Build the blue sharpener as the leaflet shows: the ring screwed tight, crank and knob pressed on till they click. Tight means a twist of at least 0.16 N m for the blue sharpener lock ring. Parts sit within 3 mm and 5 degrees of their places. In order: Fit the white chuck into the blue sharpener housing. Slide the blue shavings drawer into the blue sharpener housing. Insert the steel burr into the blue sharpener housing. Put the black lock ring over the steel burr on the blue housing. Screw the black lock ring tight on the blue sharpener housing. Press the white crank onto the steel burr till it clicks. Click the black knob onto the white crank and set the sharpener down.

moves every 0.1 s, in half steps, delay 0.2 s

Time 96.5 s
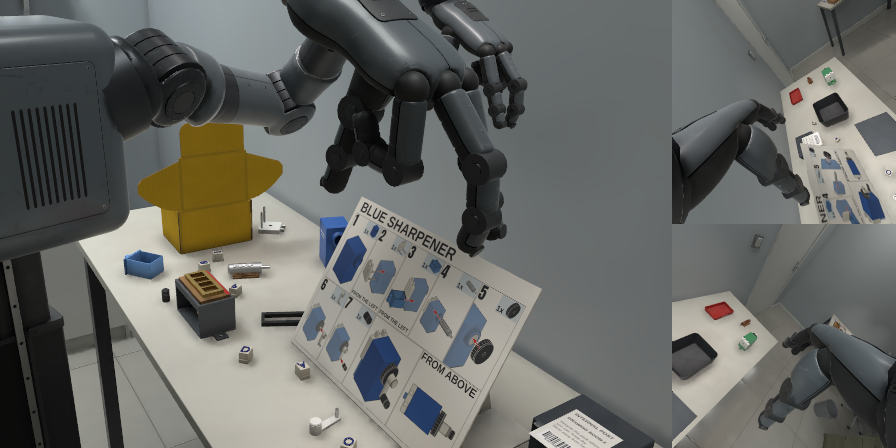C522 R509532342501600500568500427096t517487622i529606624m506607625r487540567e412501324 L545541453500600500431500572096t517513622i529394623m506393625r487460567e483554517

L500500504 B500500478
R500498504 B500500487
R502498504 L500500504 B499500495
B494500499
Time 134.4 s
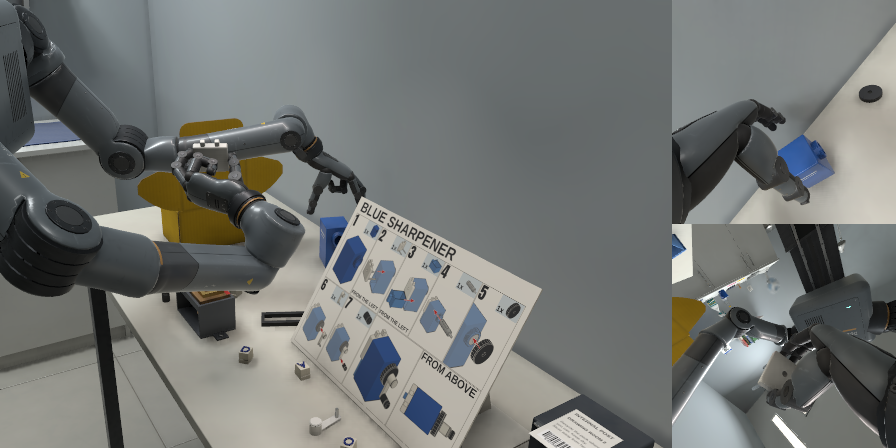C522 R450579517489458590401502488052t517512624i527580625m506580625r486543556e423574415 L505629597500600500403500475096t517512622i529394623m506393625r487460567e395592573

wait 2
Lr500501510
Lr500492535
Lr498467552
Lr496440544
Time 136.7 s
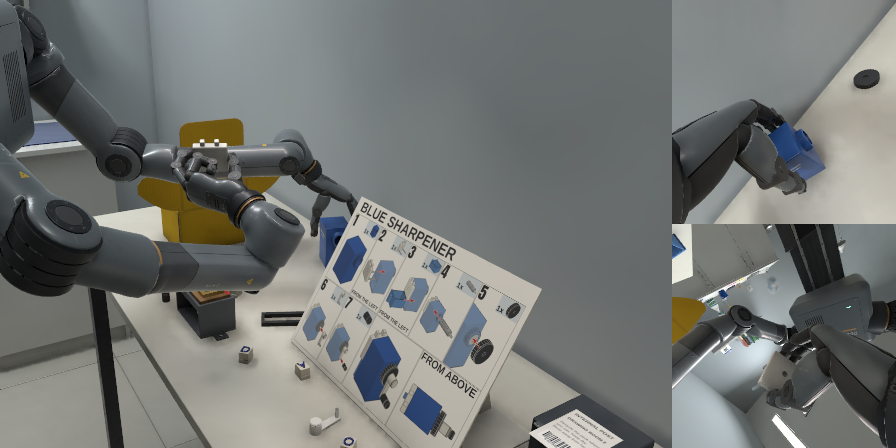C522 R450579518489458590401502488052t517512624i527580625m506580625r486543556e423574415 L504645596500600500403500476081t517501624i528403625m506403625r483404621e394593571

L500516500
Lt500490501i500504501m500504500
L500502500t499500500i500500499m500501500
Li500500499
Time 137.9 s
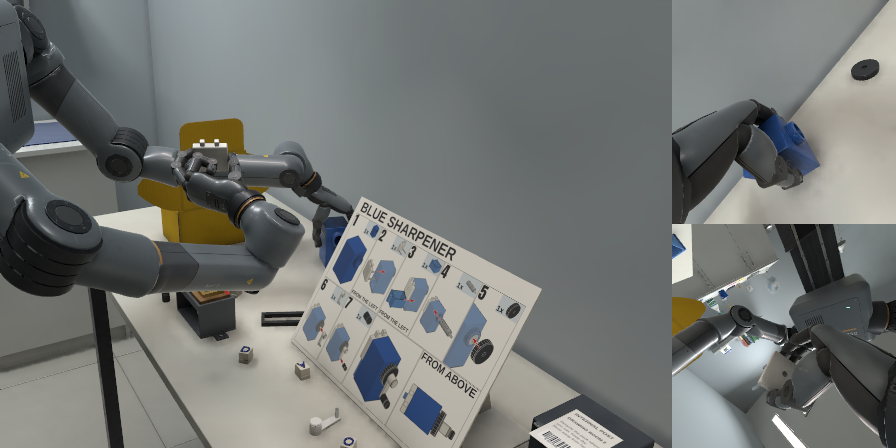C522 R450579517489458590401502488052t517512624i527580625m506580625r486543556e423574415 L504649596500600500403500476058t517491624i527416625m506416625r484416621e394593571

Lt500496500m500498500
Lt500491500i499507500m500504500r500501500
Lt502469494i498521498m500511499r500505500
Lt505451482i497532493m500518496r501508500
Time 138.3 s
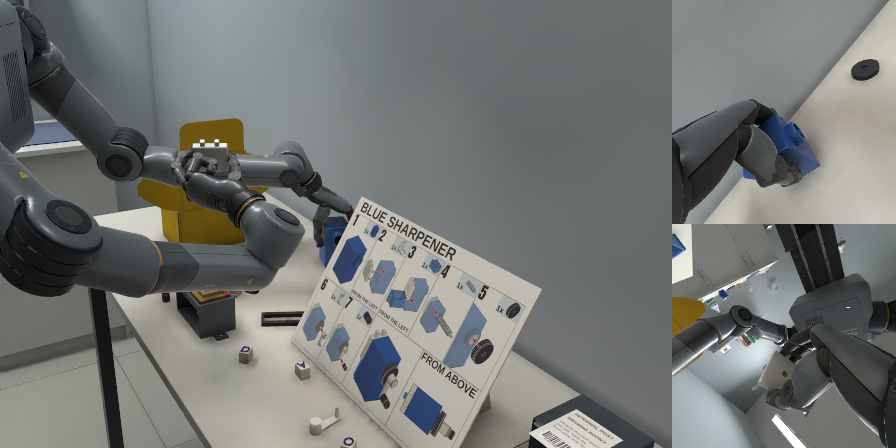C522 R450579517489458590401502488052t517512624i527580625m506580625r486543556e423574415 L504649596500600500403500476055t517487624i527415625m506415625r484415621e394593571

Lt506446477i497534491m500518495r501509499
Lt507445476i497536490m500520495r501509499
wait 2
Lt507445475m500520495
R499498496 L500494500
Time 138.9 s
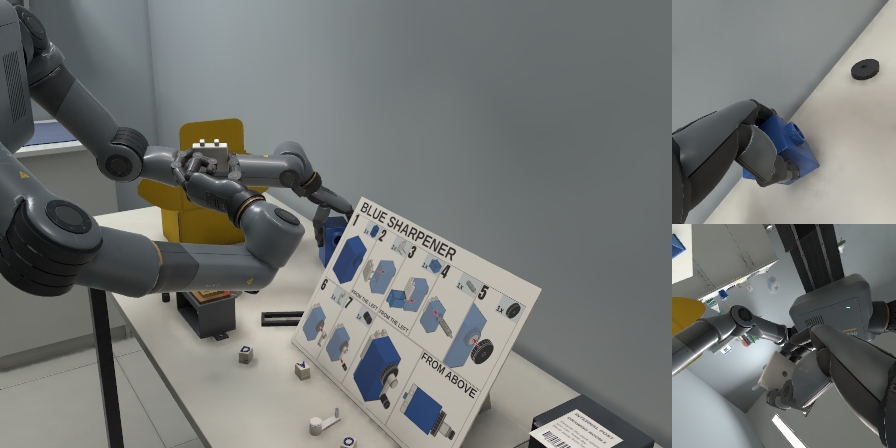C522 R450579518489458590401502488052t517512624i527580625m506580625r486543556e423574415 L504649596500600500403500476051t516485624i527418625m506417625r484417621e394593571

R501496489 L500484500
R503492475499500498500 L500466500
R503488462497500500500 L500448497500502500500
R503484452496500498500 L506428488502510499500
R505482445496500498500 L511414476504522499500
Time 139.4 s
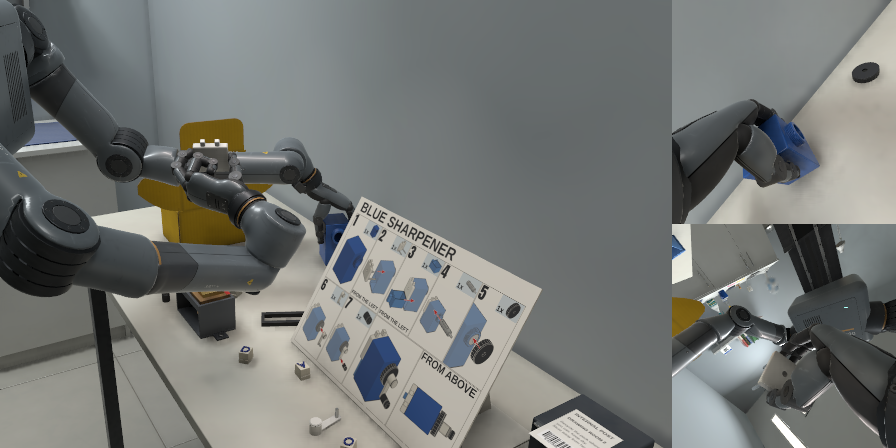C522 R450578514488458590401502488052t517512624i527580625m506580625r486543556e422573412 L504644596500600500403500476051t516485624i527418625m506417625r484417621e394593571

R505480442496500498500 L517408461506534498500
R507480441496502498500 L522404447509546498500
R508480443496502498500 L520402435512558498500
R506480444495500497500 L514404428512564498500
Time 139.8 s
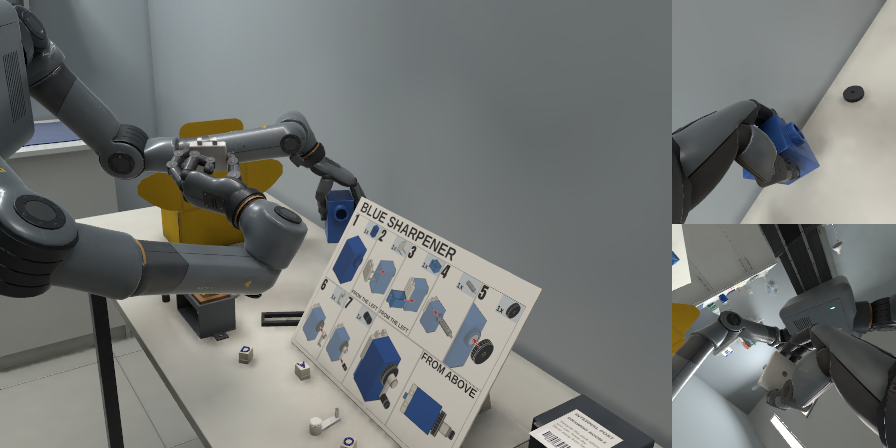C522 R452574502489462592401503489052t517512624i527580625m506580625r486543556e419568403 L507626590502600503400502496051t516485624i527418625m506417625r484417621e397590573

R505478442493500498500 L504408425513566497500
R507478441493500498500e488464466 L496412424516570498500
R505478442493500498500 L486420424516570498500
R505478442492502496500 L478428428516568498500
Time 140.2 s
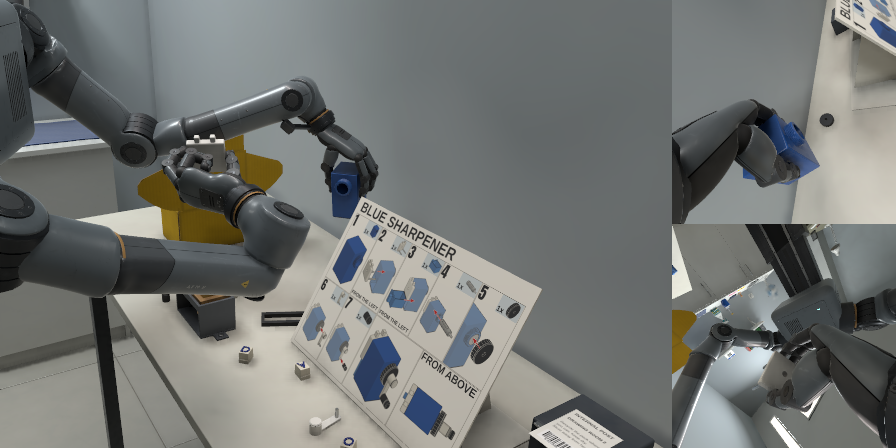C522 R453570489489467594401504490052t517512624i527580625m506580625r486543556e415561395 L510606574507599512410501543051t516485624i527418625m506417625r484417621e403584576

R505478442491502495500 L471438431516570498500t509445475
R506476444491500495500 L463444435517570499500
R504476453487502493500 L458450438517570499500
R501478466481504492500 L452456443517568499500
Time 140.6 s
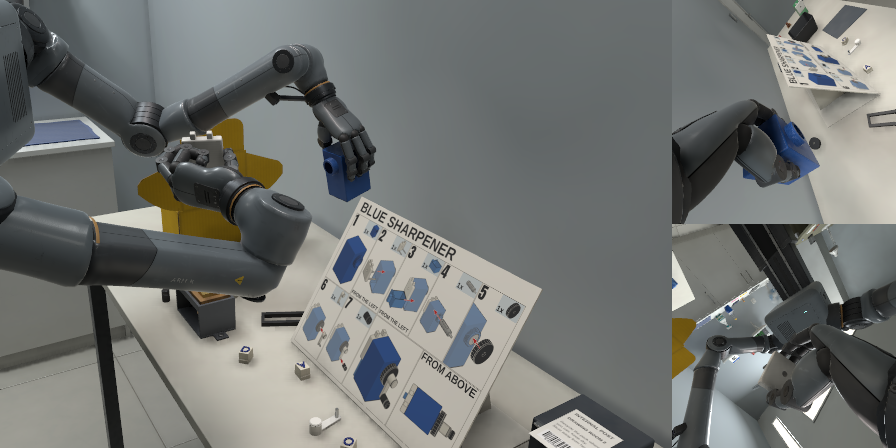C522 R455565476489473596401506491052t517512624i527580625m506580625r486543556e412554388 L505591559517597519444494583051t517485624i527418625m506417625r484417621e407579578

R497482487478504492500 L446462448516568500500
R494488512478502492500 L443466454516570500500e512478511
R490496536481502492500 L439472459514570502500e508466532
R490504552485502494500 L437478466514570504500e506454552
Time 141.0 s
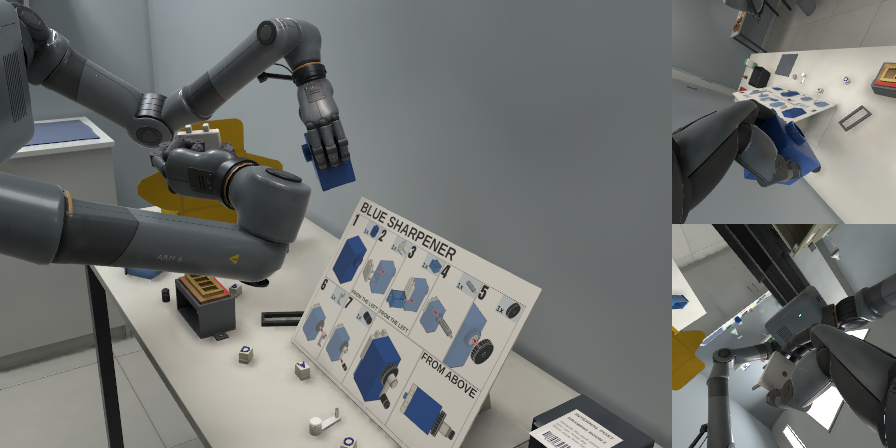C522 R455561471491488599401511492052t517512624i527580625m506580625r486543556e409546385 L495582547528594519492482598051t518485624i527418625m506418625r484418621e409575580

R489508560489502496500 L433482471513570507500e504446556
R489508560491502495500 L429484475513568507500e503442552
R489510557492502496500 L425486480510570510500e500440548
R488512556492502496500 L422488486509570511500e499438544
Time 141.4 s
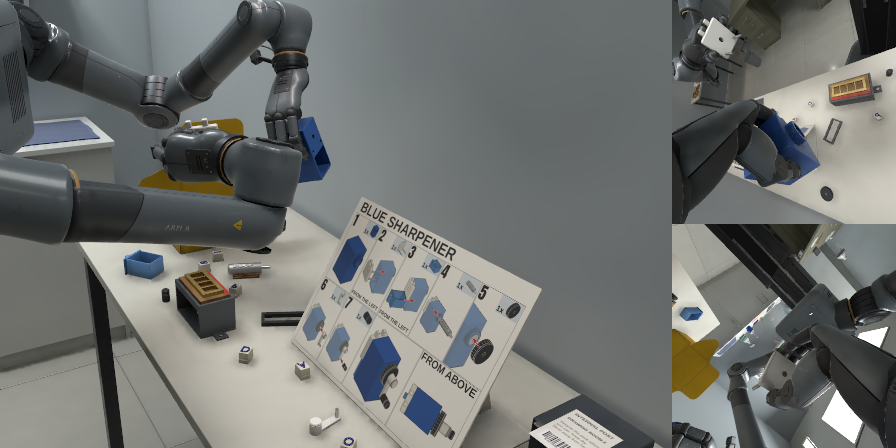C522 R453563483492499600401514492052t517512624i527580625m506580625r486543556e412546387 L481577539535593513543472586051t518485624i527418625m506418625r484418621e410564591

R489510557493502498500 L421490491507568512500e498436540
R491512559493502498500 L419492498505568516500e496434537
R491510556495500497500 L423492503504564517500t505445475r500509499e497438528
R490510552496500498500 L430492505502558519500e496440524
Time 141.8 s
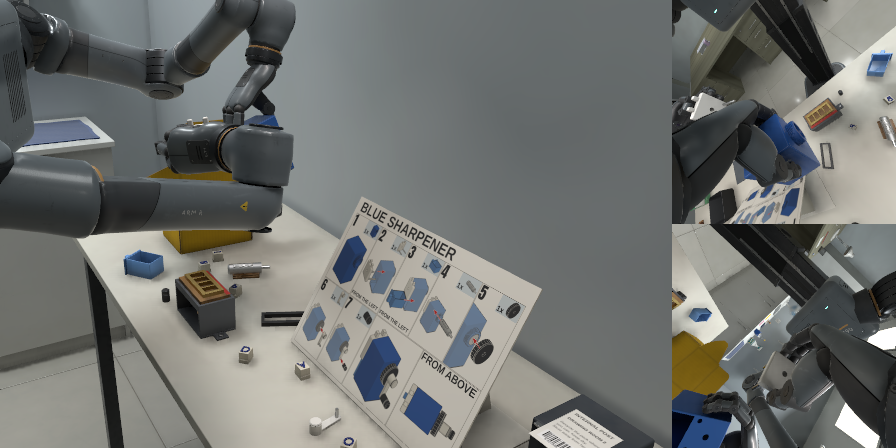C522 R451566495493505600402516492052t517512624i527580625m506580625r486543556e417549391 L464575536532595502582471549051t518485624i527418625m506418625r484418621e409551600

R491508540496502498500 L443494505502546516500e498450514
R496506527 L461494506502530512500e497462510
R498502514 L477496503501516507500e498472507
Le498488504
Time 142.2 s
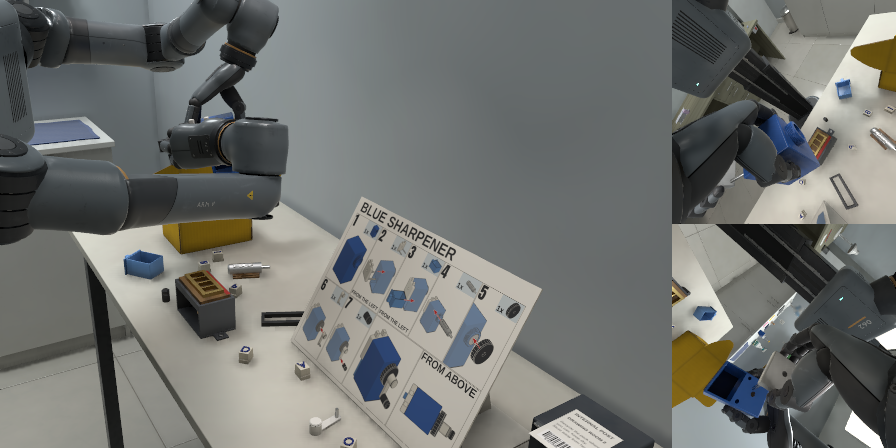C522 R449568506494508599402517492052t517512624i527580625m506580625r486543556e421551395 L450574537521598494597480512051t517485624i527418625m506418625r484418621e409540604

R500500500 L498498501500502503500
L500498500
hold
hold
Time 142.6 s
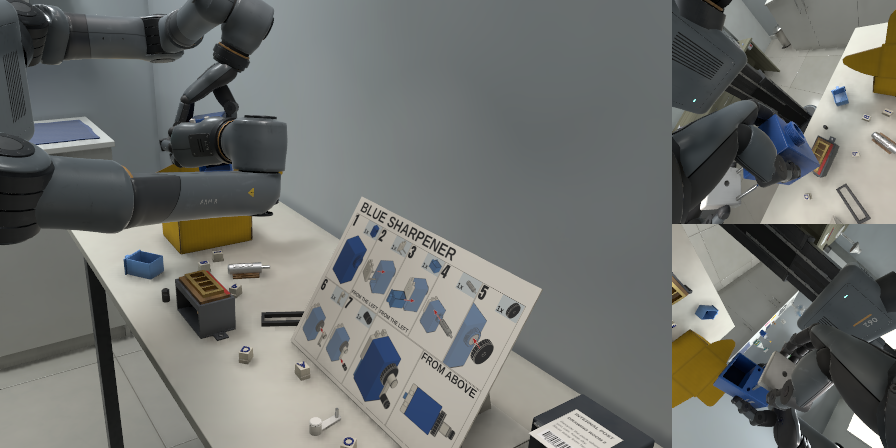C522 R449568507494508599402517492052t517512624i527580625m506580625r486543556e421551396 L448574537517598493598483507051t517485624i527418625m506418625r484418621e409539604

hold
R497498500
hold
R499500498
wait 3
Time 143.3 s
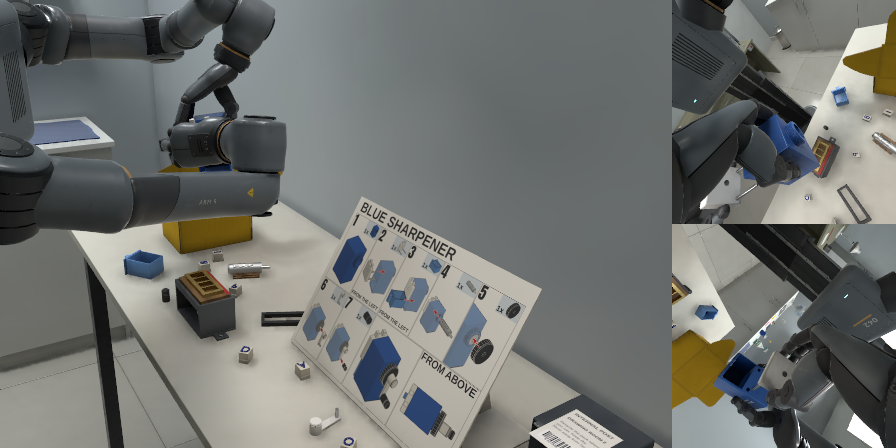C522 R449568507494508599402517492052t517512624i527580625m506580625r486543556e421551396 L448574537517598493598483507051t517485624i527418625m506418625r484418621e409539604

R498500504497500500500
R498500510496500501500
R497500512496500501500
R499502511496500501500
R499500511
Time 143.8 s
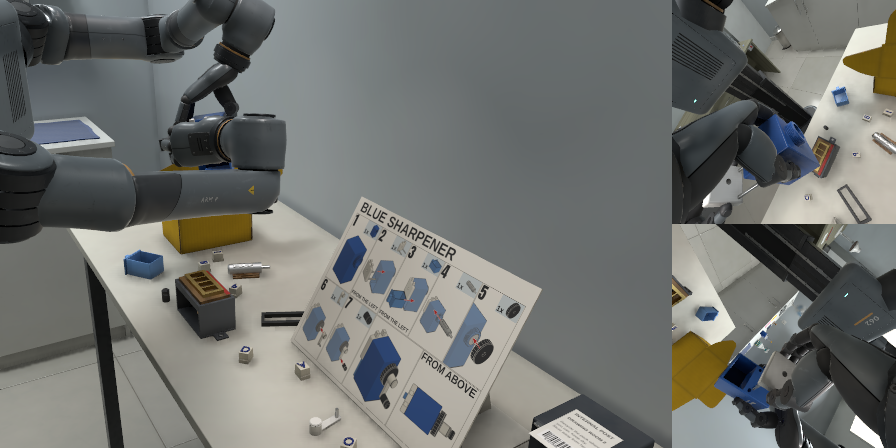C522 R449568508494511599402517492052t517512624i527580625m506580625r486543556e422550396 L448574537517598493598483507051t517485624i527418625m506418625r484418621e409539604

R499500511496500501500
R497500510
R499500508
R499500508
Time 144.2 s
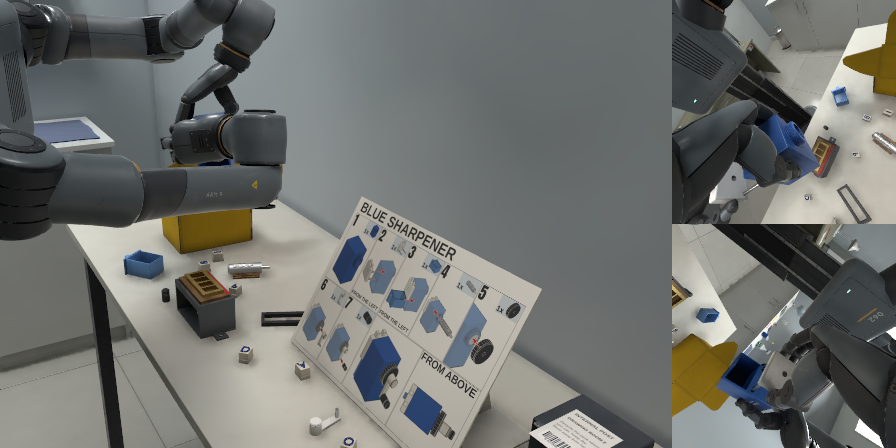C522 R449569511494514599402516492052t517512624i527580625m506580625r486543556e423550398 L448574537517598493598483507051t517485624i527418625m506418625r484418621e409539604

R499500508
R497500510
R497500510
R499500498 L500498500
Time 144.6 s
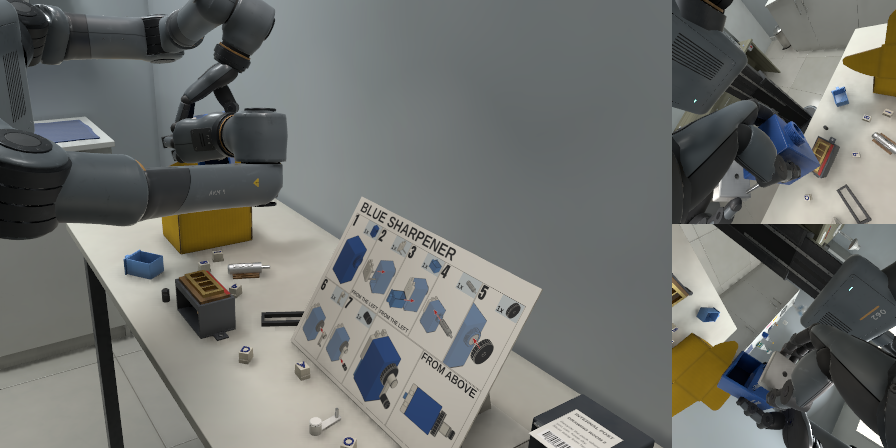C522 R449569512494514599402516492052t517512624i527580625m506580625r486543556e424551399 L448574537517598493598483507051t517485624i527418625m506418625r484418621e409539604

L499498498
hold
hold
R498500501
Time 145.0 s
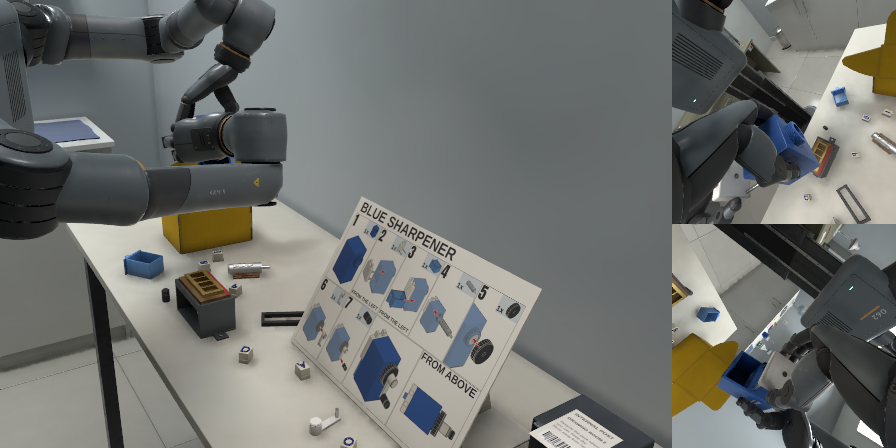C522 R449569512494514599402516492052t517512624i527580625m506580625r486543556e424551399 L448574537517598493598483507051t517485624i527418625m506418625r484418621e408539604

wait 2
R499500498
R499500496
R499498493
R500498490
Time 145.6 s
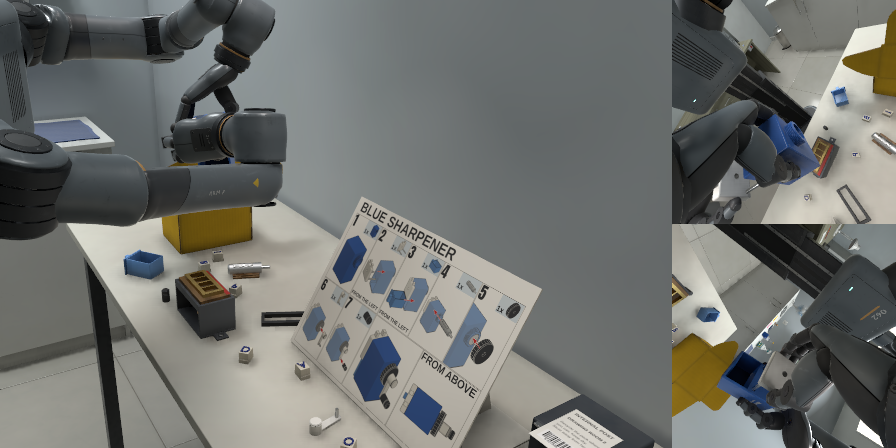C522 R449569512494514599402516492052t517512624i527580625m506580625r486543556e424551399 L448574537517598493598483507051t517485624i527418625m506418625r484418621e408539604

R500498490
R499498493
R499498496
hold
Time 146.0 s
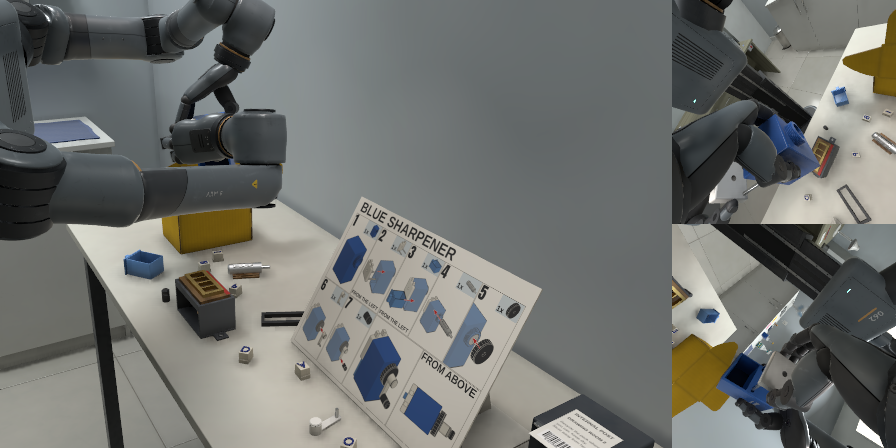C522 R449569510494514599402516492052t517512624i527580625m506580625r486543556e423550398 L448574537517598493598483507051t517485624i527418625m506418625r484418621e408539604

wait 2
R500500503503498500500
R501498507504498499500 Lt508445475r500509499
R499498508
R497500510502500499500
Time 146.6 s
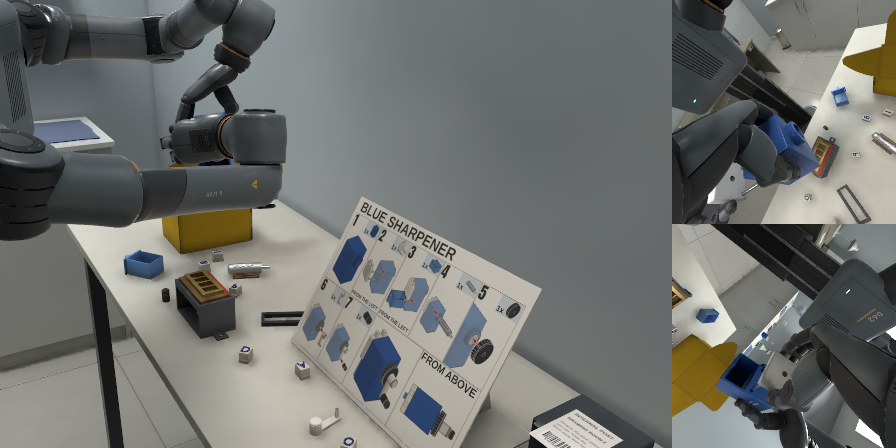C522 R449569510493512599402516491052t517512624i527580625m506580625r486543556e423551398 L448574537517598493598483507051t517485624i527418625m506418625r484418621e408539604

R497500510
R499500508
R499500508
R497500510
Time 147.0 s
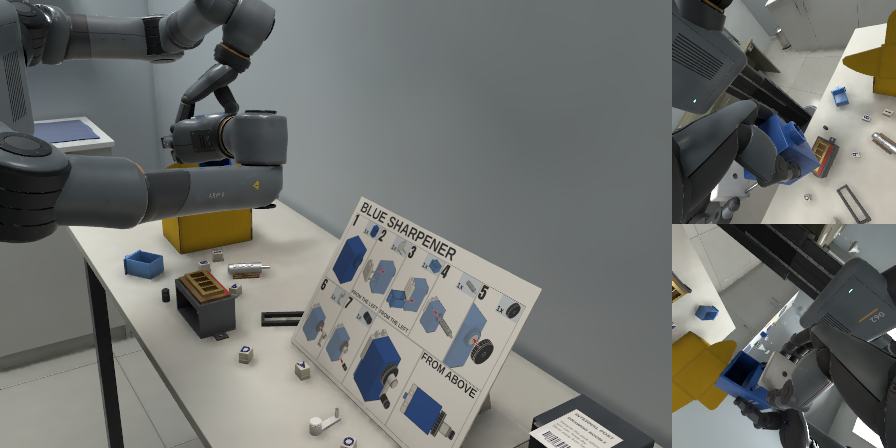C522 R449569512493511599402517491052t517512624i527580625m506580625r486543556e424552399 L448574537517598493598483507051t518485624i527418625m506418625r484418621e408539604

R499500511
R499502511
R499502511
R497500510
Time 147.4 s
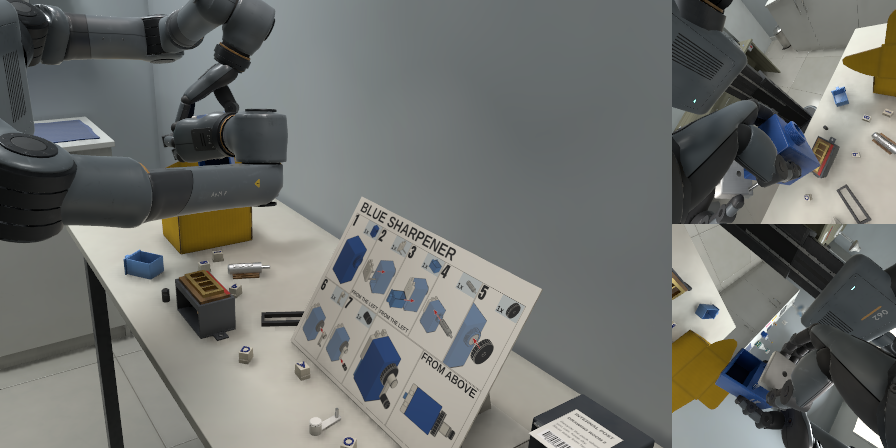C522 R449569515493511599402517491052t517512624i527580625m506580625r486543556e425552401 L448574537517598493598483507051t518485624i527418625m506418625r484418621e408539604

R497500510
R499500511
R499500511
R497500512
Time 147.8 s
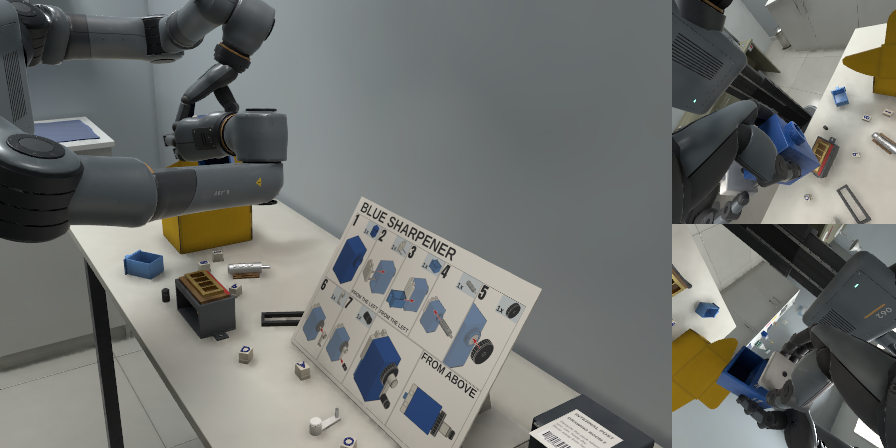C522 R448569517493511599402517491052t517512624i527580625m506580625r486543556e426553403 L448574537517598493598483507051t518485624i527418625m506418625r484418621e408539604

R496500511
R497500510
R497500510
R499500511
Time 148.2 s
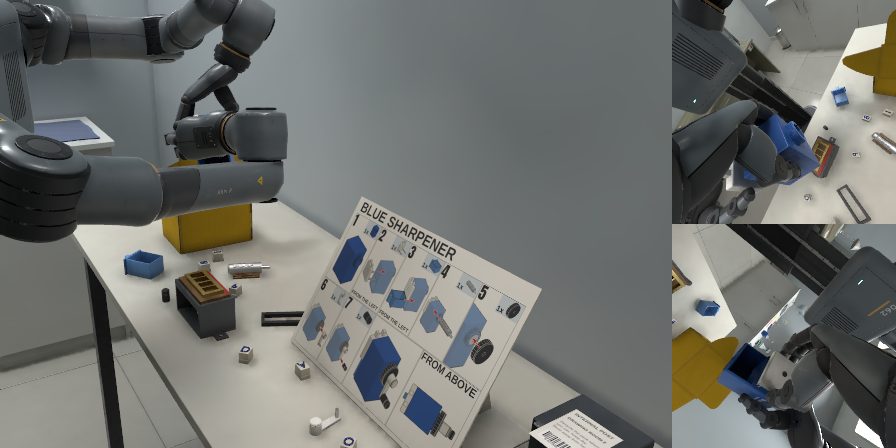C522 R448569520493511599402517491052t517512624i527580625m506580625r486543556e427553404 L448574537517598493598483507051t518485624i527418625m506418625r484418621e408539604

R499500511
R499500511
R499500511 Lt506445475r500508499
R499500511
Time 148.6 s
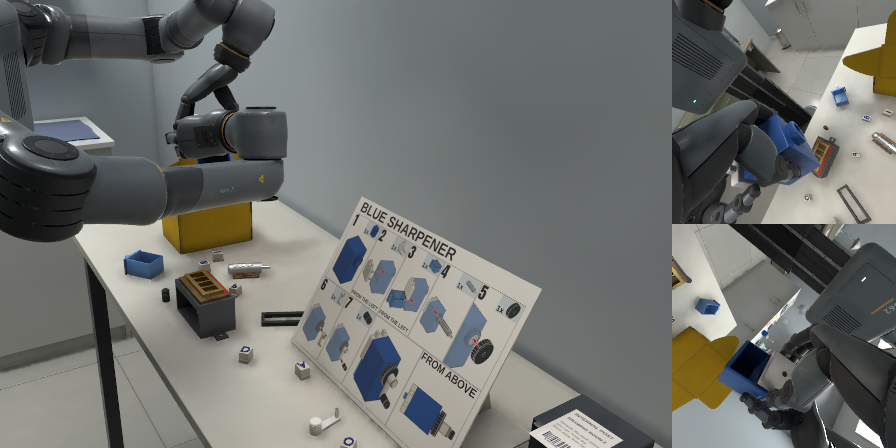C522 R448569522493511599402517491052t517512624i527580625m506580625r486543556e428554406 L448574537517598493598483507051t518485624i527418625m506418625r484418621e408539604

R497500510
R498500507
R499500498 L499498498
hold
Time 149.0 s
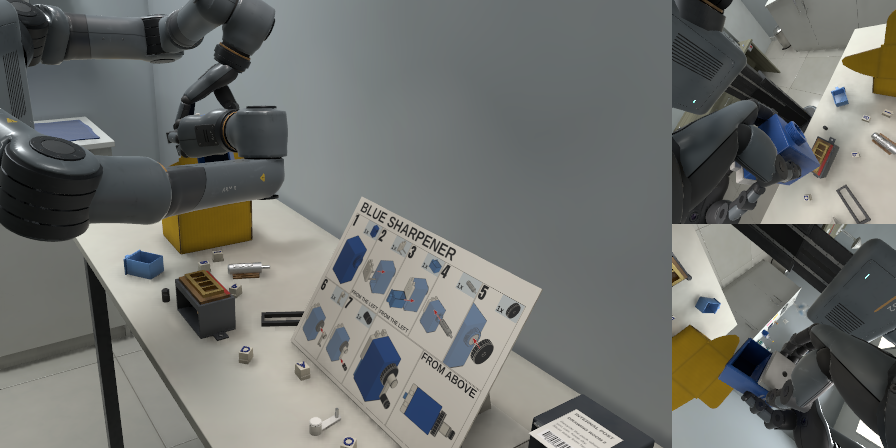C522 R448570524493511599402517491052t517512624i527580625m506580625r486543556e429554407 L448574538517598493598483507051t518485624i527418625m506418625r484418621e408539604

hold
hold
hold
hold
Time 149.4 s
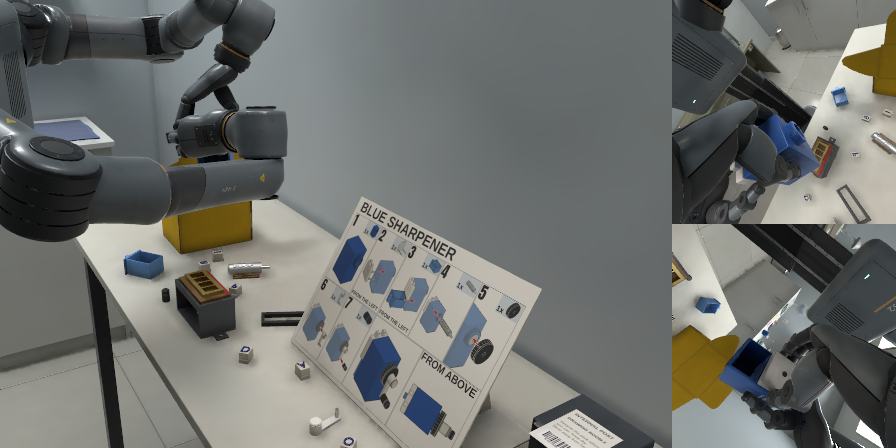C522 R448570524493511599402517491053t517511624i527580625m506580625r486543556e429554407 L448574537517598493598483507051t518485624i527418625m506418625r484418621e408539604

Rt502519498i500490499m500490498
R498500501t500502500i500499500m500499500
Rt500499500i500501500m500501500
Rt500499500i500502500m500502500
Rt500499500i500502500m500502500
Rt500498500i500503500m500503500
Rt500493500i501509500m500507500r500499503
Rt500490500i501515500m500511500r500499505
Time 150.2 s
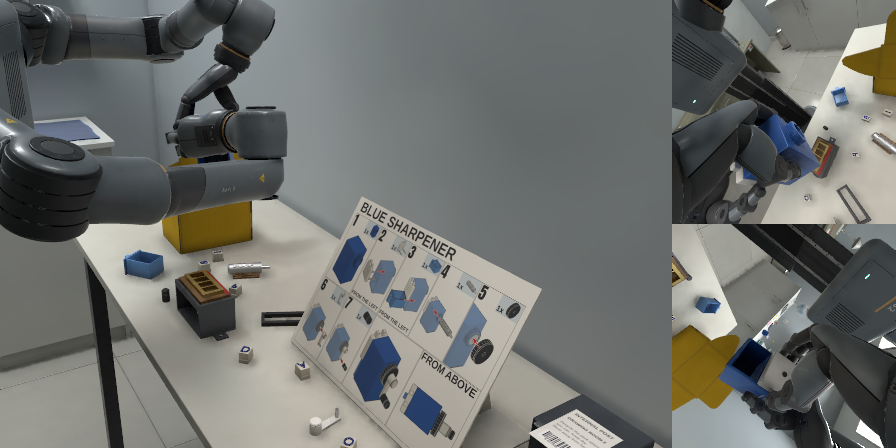C522 R448570524493511599402517491057t517508624i527582625m506582625r486543556e429554407 L448574537517598493598483507051t518485624i527418625m506418625r484418621e408539604

R499498493t500493500i502516499m500509500r500499505
R499498486t500497500i501514498m500507500r500499505 L500496500
R501496476i500501500m500506500r500499505 L500490500
R502496470t500501500i500495501m500501500r500499504 L499482498e501478502
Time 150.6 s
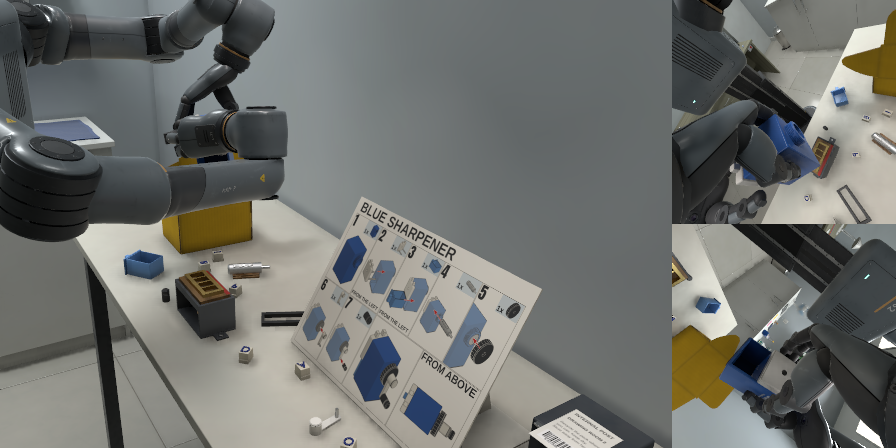C522 R448570523493511599402517491078t517500624i528596625m506591625r487542561e428554406 L448574537517598493598483507051t517485624i527418625m506418625r484418621e408539604

R500496472m500499500r500499503 L499468498e501456502
R499498480i500496500 L500458500e501450502
R500498490 L498460501e498460501
R500500497 L498470501e502474499
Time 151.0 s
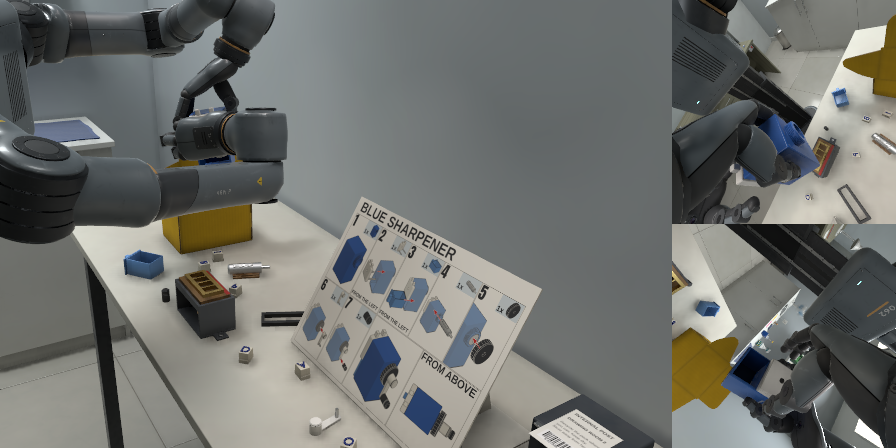C522 R448569517493511599402517491077t517501624i528594625m506594625r487541566e426553402 L448569537517598493598483507051t517485624i527418625m506418625r484418621e409531604

L501480502e499482498
L500494500
Lt506445475r499509499
Lr499509499
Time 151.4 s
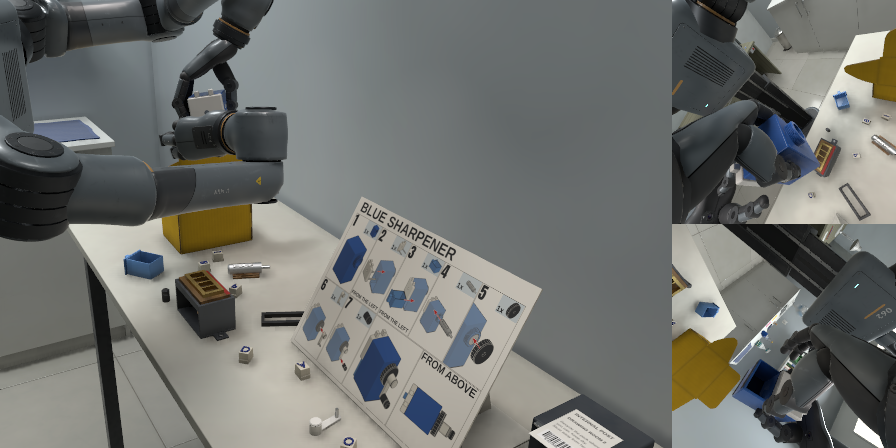C522 R448569516493511599402517491076t517501624i528592625m506593625r487540566e426554402 L448564537517598493598483507051t517485624i527418625m506418625r484418621e408528604

Lr499509499
R497500500 Lr499509499
Lr499509499 B500500502
Lr499509499 B500500504
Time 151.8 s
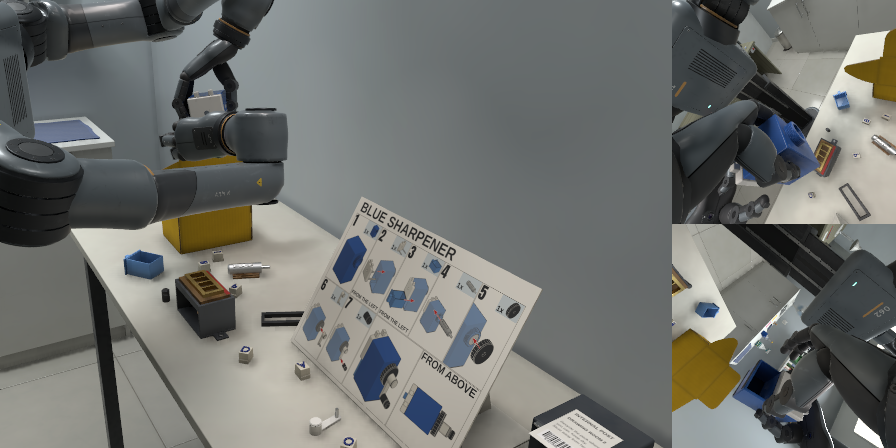C522 R448569516493511599402517491076t517501624i528592625m506593625r487540566e426554402 L448564537517598493598483507051t516485624i527418625m506418625r484417621e408527604

Lr499509499 B500500506
Lr499509499 B500500508
Lr499509499 B500500510
Li497535490r499509499 B500500511
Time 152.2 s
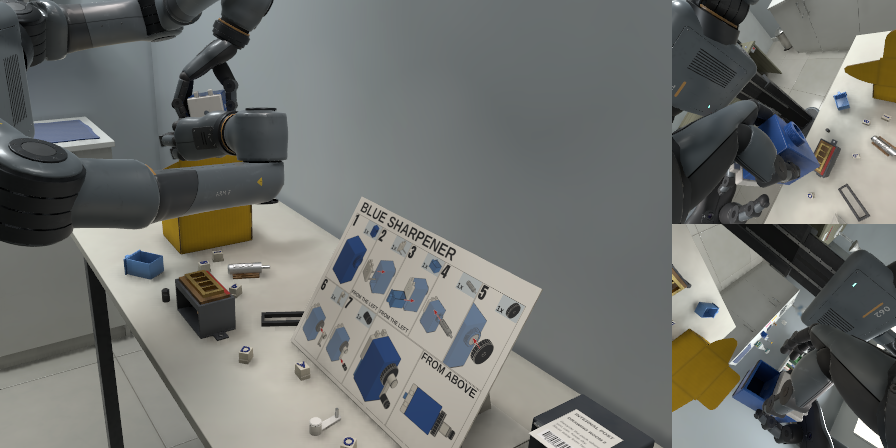C522 R448569517492511599402517490076t517501624i528592625m506593625r487540566e427554403 L447564538517598493598483508051t516485624i527418625m506418625r484417621e407527605

Lr499509499 B500500511
Lr499509499 B500500512
Lr499509499 B500500514
Lr499509499 B500500515
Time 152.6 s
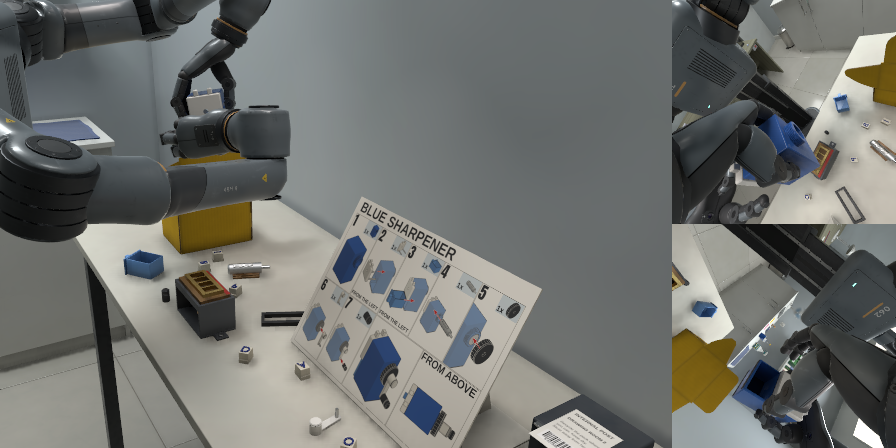C522 R447569521489511599402517487076t517501624i528592625m506593625r487540566e430554406 L446564542518598494598483512051t516485624i527418625m506418625r484417621e403527607

Lr499509499 B500500515
Lm500519496r499509499 B500500516
Lr499509499 B500500517
Lr499509499 B500500517
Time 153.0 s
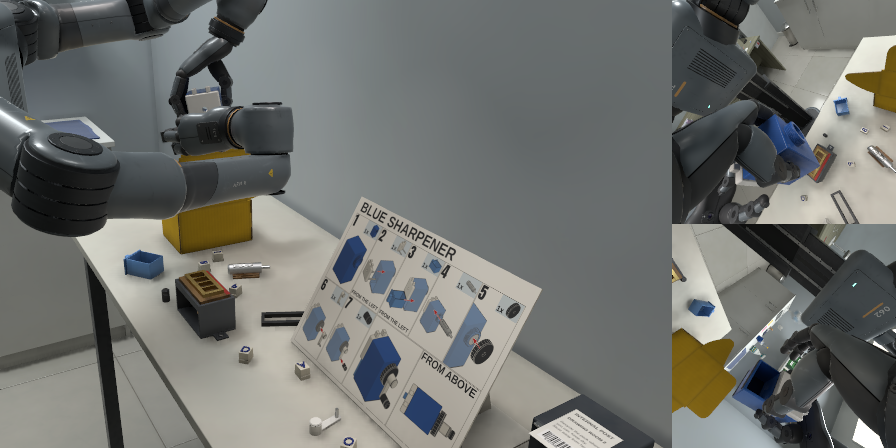C522 R446569526484511598403517482076t517501624i528592625m506593625r487540566e434554410 L444564547518598494597483516051t516485624i527418625m506418625r484417621e398527610

Lr499509499 B500500517
Lr499509499 B500500517
Lr499509499 B500500518
Lt508445475r499509499 B500500517
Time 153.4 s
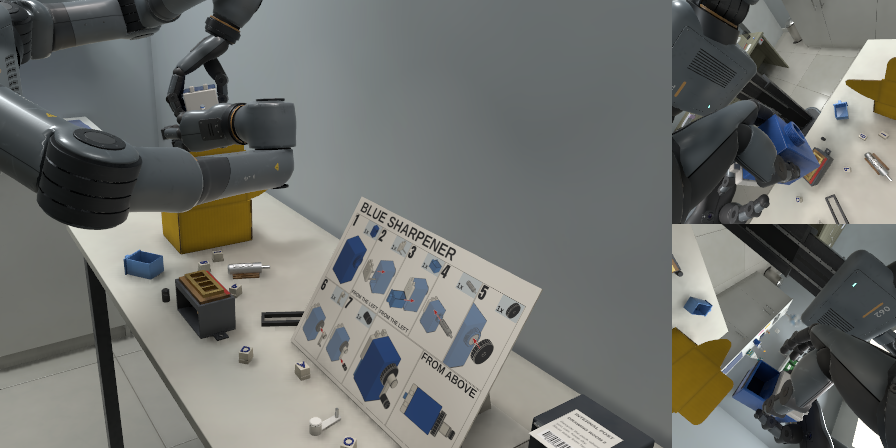C522 R444569531479511597404517477076t517501624i528592625m506593625r487540566e439554415 L441564552518598495596483521051t516485624i527418625m506418625r484417621e392527613

Lr499509499 B500500517
Lr499509499 B500500516
Lr499508499 B500500515
Lr499508499 B500500514
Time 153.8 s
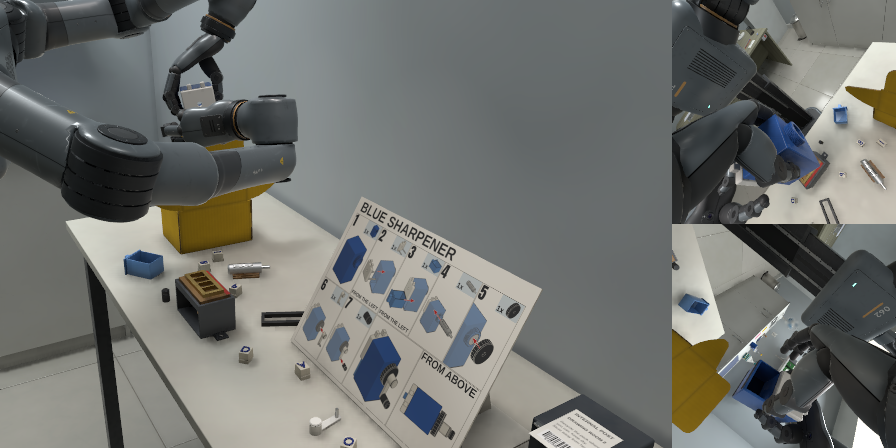C522 R442569537474511596405517472076t517501624i528592625m506593625r487540566e443554420 L438564557518598496595483526051t517485624i527418625m506418625r484417621e386527615

Lr499508499 B500500514
Lr499508499 B500500513
Lr499508499 B500500511
Lm500520495r499508499 B500500510
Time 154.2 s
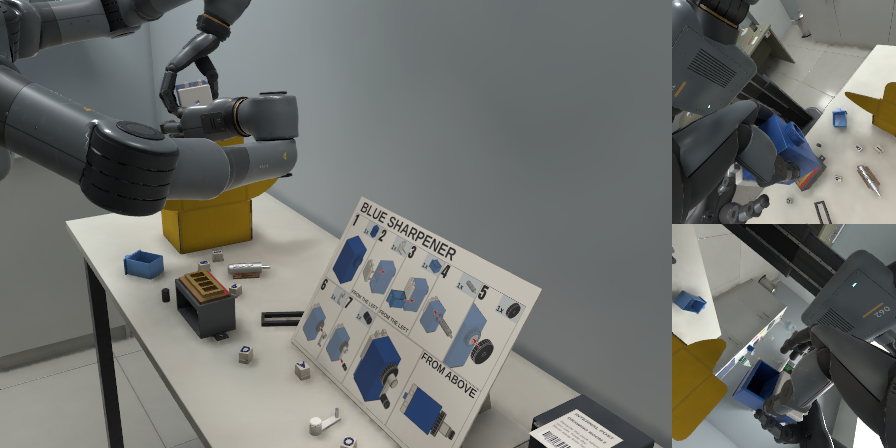C522 R441569541470511595407517468076t517501624i528592625m506593625r487540566e446554425 L435564561519598497594483530051t517485624i527418625m506418625r484417621e380527617

Lr499508499 B500500509
Lr499508499 B500500507
Lr499508499 B500500505
Lr499508499 B500500503
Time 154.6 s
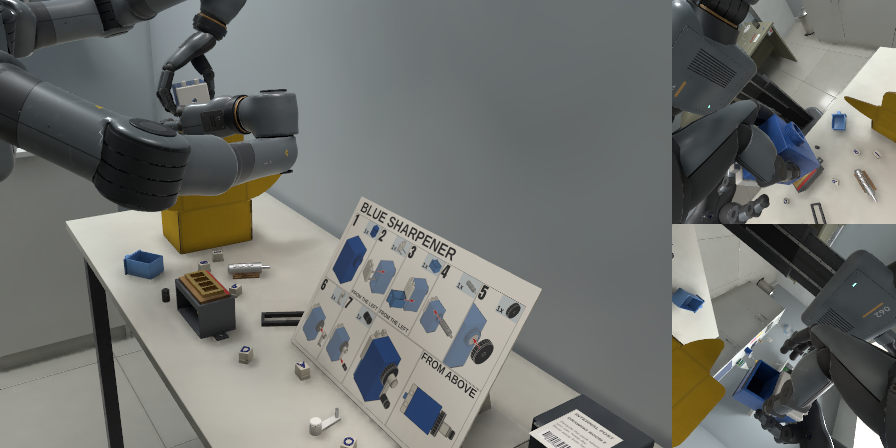C522 R439569544467511594408517465076t517501624i528592625m506593625r487540566e448554427 L433564564519598498593483533051t517485624i527418625m506418625r484417621e377527618

Lr499508499 B500500502
Lr499508499
Lr499508499 B500500501
Lr499508499 B500500503
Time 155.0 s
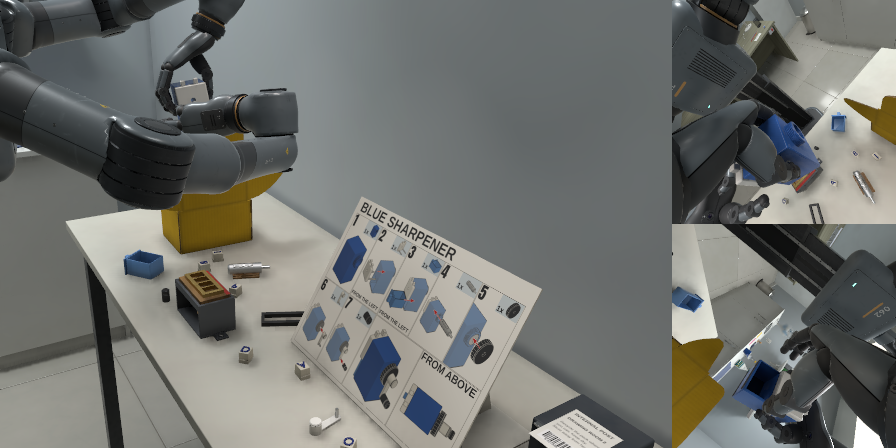C522 R439569545466511593408517464076t517501624i528592625m506593625r487540566e448554428 L432564565519598498593483534051t517485624i527418625m506418625r484417621e376527618

Lr499508499 B500500505
Lr499508499 B500500507
Lr499508499 B500500508
Lr499508499 B500500509
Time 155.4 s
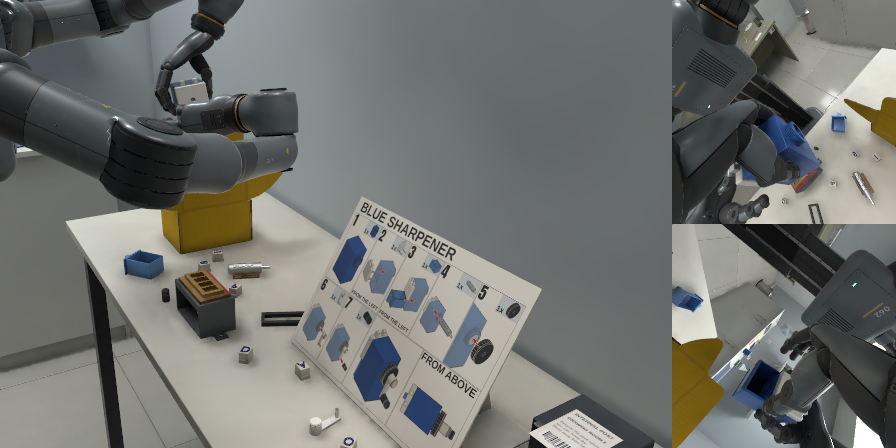C522 R438569546465511593408517464076t517501624i528592625m506593625r487540566e449554430 L432564566519598498592483535051t517485624i527418625m506418625r484417621e375527619

Lr499508499 B500500510
Lt508445475r499508499 B500500512
Lr499508499 B500500514
Lr499508499 B500500515
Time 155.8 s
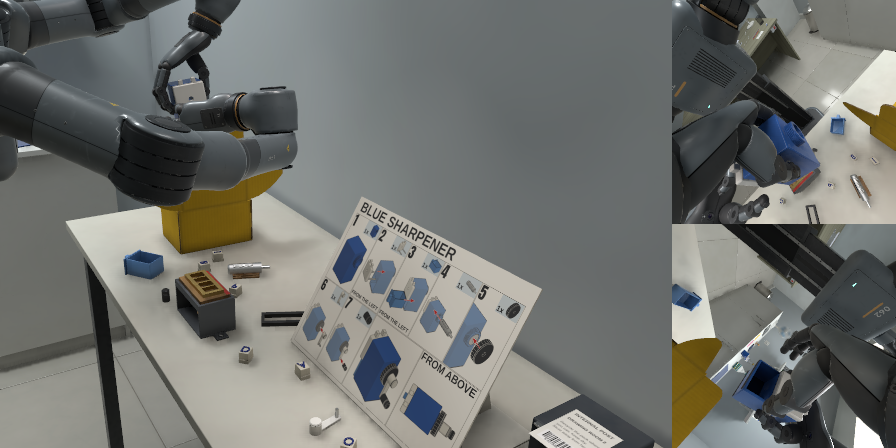C522 R437569548462511592409517461076t517501624i528592625m506593625r487540566e451554433 L430564568519598499591483537051t517485624i527418625m506418625r484417621e371527620

Lr499508499 B500500515
Lr499508499 B500500515
Lr499508499 B500500516
Lr499508499 B500500517
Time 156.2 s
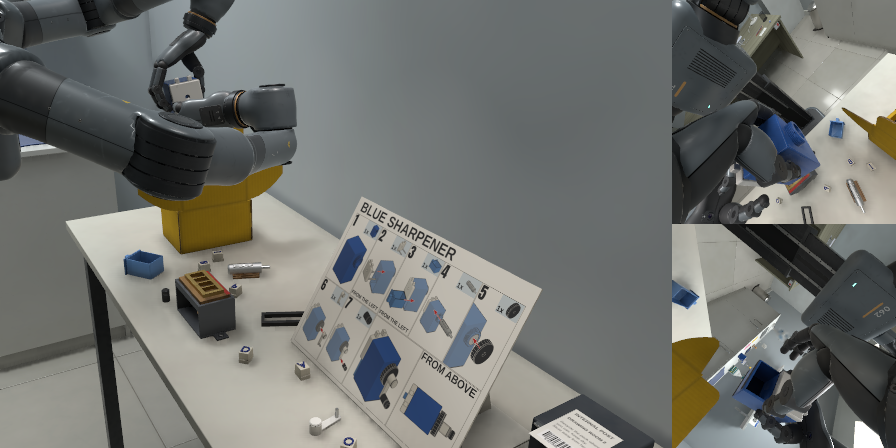C522 R434569553458511590411517457076t517501624i528592625m506593625r487540566e454554438 L426564572519598499589483542051t517485624i527418625m506418625r484418621e365527621

Lr499508499 B500500517
Lr499508499 B500500517
Lr499508499 B500500517
Lr499508499 B500500518
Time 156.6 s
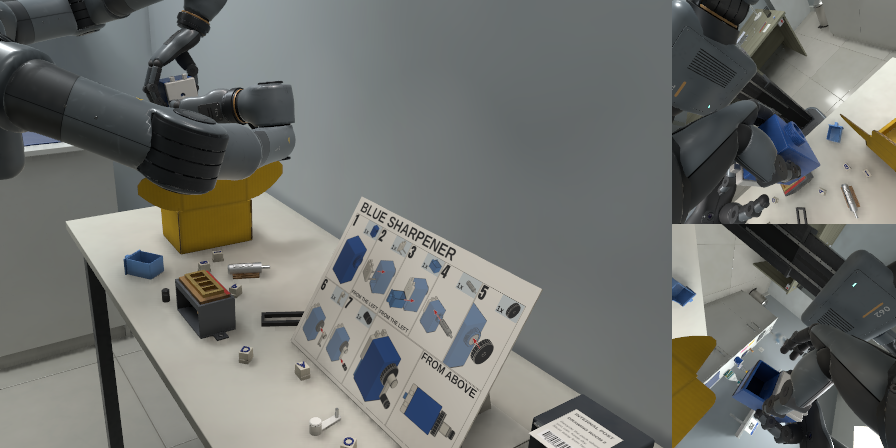C522 R431569557454511588414517452076t517501624i528592625m506593625r487540566e457554444 L422564576519598500587483546051t517485624i527418625m506418625r484418621e359527622

Lr499508499 B500500517
Lr499508499 B500500516
Lr499508499 B500500515
Lr499508499 B500500515
